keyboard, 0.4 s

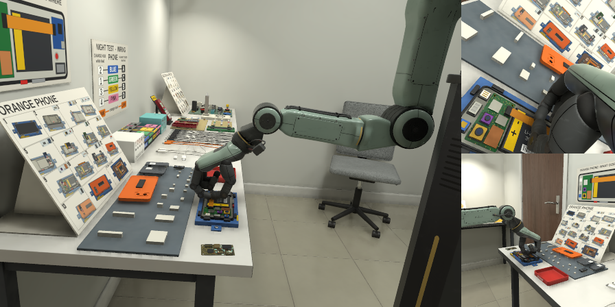R -26 358 800, -1 100 0, -100 -1 10, 0, tips 22 47 128, 25 62 130, 8 52 89, -13 49 79. Base. Camera 376, 2 27 96, 100 -8 0

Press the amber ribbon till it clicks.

> f6 thumb 3 16 -9 index 4 -14 -9 middle 0 0 -5 ring 0 0 -4
